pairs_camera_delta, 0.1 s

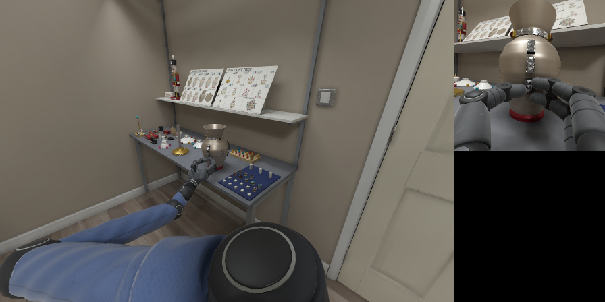R -107 53 1038, 38 -60 71, 92 15 -36, 7, tips 0 -17 158, 15 12 160, -15 12 160. Base. Head -72 22. Camera 1285, 0 -92 -38

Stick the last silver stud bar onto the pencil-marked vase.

position x=+0 y=-1 z=+1 rotation rx=-0.1 ry=-0.2 rz=+0.4 grip=-7 thumb thumb_x=+0 thumb_y=+4 thumb_z=-2 index index_x=+0 index_y=-3 index_z=-1 middle middle_x=+0 middle_y=-3 middle_z=-1 | base forward=+0 left=+0 turn_left=+0.0 | head pan=+0.1 tilt=+0.0
